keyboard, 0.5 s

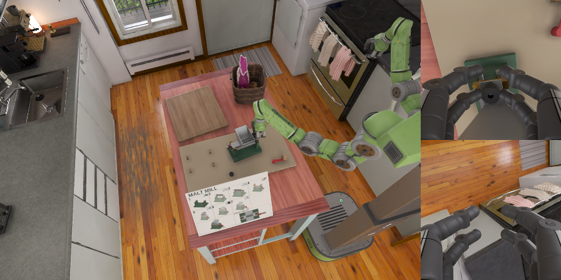R 824 1067 1229, -8 90 43, 0 -43 90, 27, tips 18 -21 146, 18 21 147, -18 21 146, -18 -22 147. L 161 1296 846, 0 100 0, 17 0 -99, 19, tips 18 18 147, 18 -18 147, -18 -18 147, -18 19 147. Base. Camera 1439, -8 84 53, 100 10 0

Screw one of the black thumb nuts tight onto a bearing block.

L> s2 e6
